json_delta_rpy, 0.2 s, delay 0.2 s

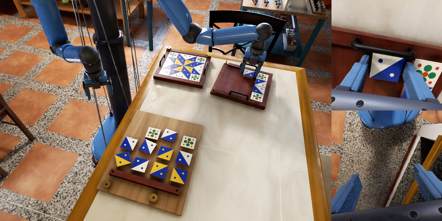R 312 -68 1022, 0 0 -100, 0 100 0, 94. L 336 683 1051, 0 0 -100, 60 80 0, 61. Base. Camera 1154 64 1793, -65 15 -74, 21 98 1

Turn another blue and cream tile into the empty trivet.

{"left": {"position": {"x": 5.8, "y": 7.3, "z": 2.0}, "rotation": {"roll": 1.9, "pitch": -1.4, "yaw": 0.0}}}
